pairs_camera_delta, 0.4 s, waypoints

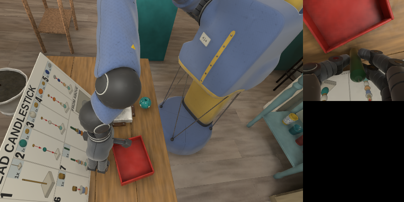R -164 191 597, -16 60 78, -16 77 -62, 11, tips 0 -17 175, 15 18 177, -15 15 177. Camera 663, 16 -60 -79

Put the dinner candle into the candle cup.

position x=+21 y=-106 z=-52 rotation rx=+1.9 ry=-7.0 rz=-9.7 grip=-11 thumb thumb_x=+0 thumb_y=+5 thumb_z=-1 index index_x=+0 index_y=-6 index_z=-2 middle middle_x=+0 middle_y=-3 middle_z=+0
